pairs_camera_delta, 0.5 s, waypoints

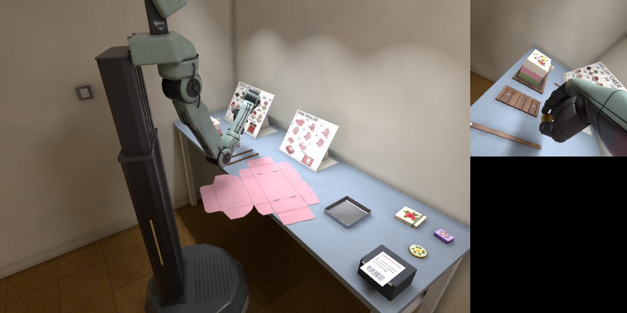R 30 -154 1607, 4 86 51, -35 -47 81, 15, tips 20 38 149, 31 73 150, 7 73 150, -14 51 68. Base. Camera 824, -5 -86 -50

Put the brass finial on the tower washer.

position x=-68 y=-62 z=+84 rotation rx=-0.3 ry=-16.3 rz=-9.1 grip=-15 thumb thumb_x=-2 thumb_y=+15 thumb_z=-4 index index_x=-2 index_y=-8 index_z=-2 middle middle_x=+1 middle_y=-9 middle_z=-3 ring ring_x=+0 ring_y=-1 ring_z=+1 | base forward=+0 left=+0 turn_left=+0.0
